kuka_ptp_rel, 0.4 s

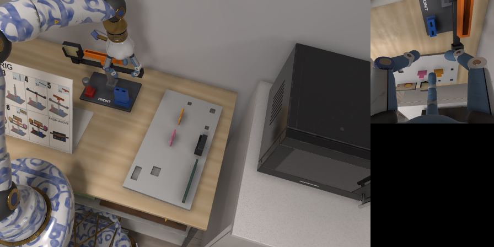R joints -16 42 -43 80 27 68 11, 581 -106 239, -1 -4 -100, 76 -65 1, 52, tips 0 -34 146, 30 17 147, -29 17 147. Torso joints 585. Base. Camera -3 -415 1018, 49 6 -87, 26 -96 8

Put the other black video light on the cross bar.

PTP_REL {A1 9.88, A2 1.48, A3 -3.51, A4 0.95, A5 3.85, A6 -0.17, A7 2.16}
GRIP(51.8)
